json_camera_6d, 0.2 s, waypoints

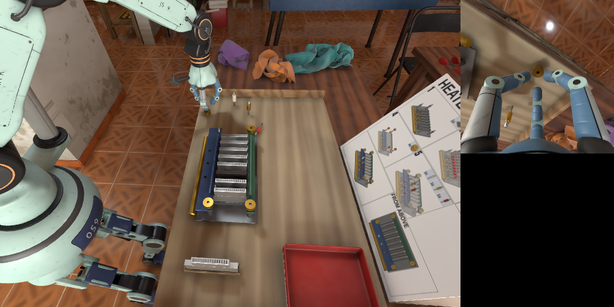R -82 -177 796, 4 64 77, 4 -77 63, 25, tips 0 -21 146, 18 10 146, -18 10 146. Base. Camera 566, -3 -63 -77
{"arm": {"position": [-0.082, -0.177, 0.796], "rotation": [-0.998, -0.008, 0.057, 0.042, -0.772, 0.634], "gripper": 0.025, "thumb": [0.000, -0.021, 0.146], "index": [0.018, 0.010, 0.146], "middle": [-0.018, 0.010, 0.146]}, "base": [0.000, 0.000, 0.000]}

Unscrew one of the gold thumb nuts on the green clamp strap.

{"arm": {"position": [-0.065, -0.188, 0.750], "rotation": [-0.928, -0.263, 0.265, 0.371, -0.725, 0.580], "gripper": 0.028, "thumb": [0.000, -0.021, 0.146], "index": [0.018, 0.011, 0.146], "middle": [-0.019, 0.011, 0.146]}, "base": [0.000, 0.000, 0.000]}
